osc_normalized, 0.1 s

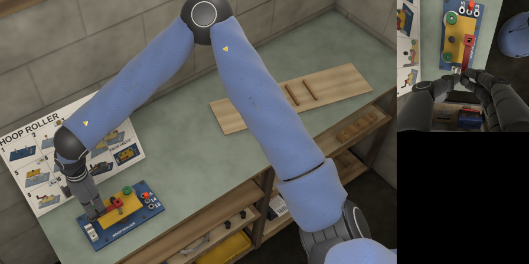R 699 -465 162, -1 5 -100, -63 77 5, 8, tips 0 -16 176, 15 13 178, -15 14 178. Base. Camera 376 228 1407, 0 -62 -79, -100 2 -2

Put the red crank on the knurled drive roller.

[0.001, 0.000, -0.016, 0.000, 0.000, 0.000, 1.00, 0.000, 0.000, 0.000, 0.000, 0.000, 0.000, 0.000, 0.000, 0.000, 0.000, 0.000, 0.000]
